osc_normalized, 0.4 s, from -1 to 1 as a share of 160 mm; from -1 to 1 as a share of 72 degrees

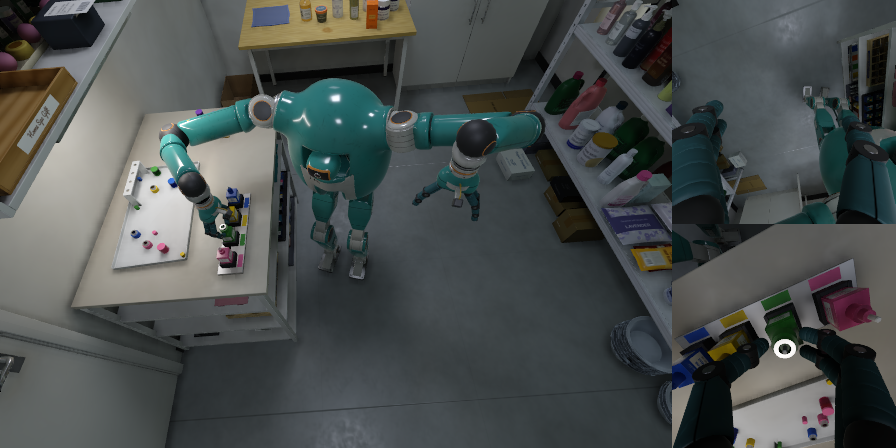R 406 -299 960, 0 2 -100, 100 0 0, 33, tips 0 -26 145, 12 25 146, -12 25 147. L 308 388 1193, 0 0 -100, 0 -100 0, 126, tips 0 75 145, 12 -74 147, -12 -74 147. Base. Camera 818 279 1874, -49 -19 -85, -28 96 -5

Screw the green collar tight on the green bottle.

[-0.001, -0.010, 0.000, -0.003, -0.007, 0.635, 0.45, 0.000, -0.007, 0.000, 0.000, 0.004, 0.007, 0.000, 0.000, 0.000, 0.000, 0.000, 0.000, 0.000, 0.000, 0.000, -1.00, 0.000, 0.000, 0.000, 0.000, 0.000, 0.000, 0.000, 0.000, 0.000, 0.000, 0.000, 0.000]
